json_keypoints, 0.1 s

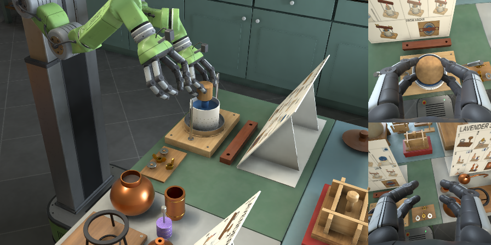R 545 -264 1140, 64 -8 -77, -13 -99 -1, 42, tips 18 -29 147, 18 29 147, -18 29 146, -18 -29 147. L 488 29 980, 58 -8 -81, -14 -99 0, 38, tips 19 27 146, 18 -28 146, -18 -29 146, -18 29 146. Base. Camera 1012 -1087 1676, -39 73 -56, 88 48 1
{"right": {"points": [468.5, -254.0, 1232.2, 549.1, -232.9, 1140.4, 540.7, -294.7, 1140.0], "thumb": [18.4, -29.2, 146.5], "index": [18.4, 29.2, 146.6], "middle": [-18.4, 28.8, 146.3], "ring": [-18.4, -29.1, 147.0]}, "left": {"points": [419.2, 38.8, 1077.6, 484.4, 0.6, 980.0, 492.4, 58.2, 980.0], "thumb": [18.7, 26.7, 145.7], "index": [18.4, -27.5, 145.6], "middle": [-18.4, -28.7, 146.0], "ring": [-18.4, 29.0, 145.9]}, "base": [0.0, 0.0, 0.000]}

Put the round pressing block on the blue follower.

{"right": {"points": [468.6, -254.0, 1232.1, 549.3, -232.9, 1140.3, 540.9, -294.8, 1139.9], "thumb": [18.4, -29.3, 146.5], "middle": [-18.4, 28.9, 146.2], "ring": [-18.4, -29.2, 146.9]}, "left": {"points": [420.0, 38.4, 1075.1, 486.0, 7.7, 977.2, 492.0, 51.0, 977.4], "thumb": [18.8, 13.8, 141.5], "index": [18.4, -8.4, 139.4], "middle": [-18.4, -7.7, 139.4], "ring": [-18.4, 7.8, 139.4]}}
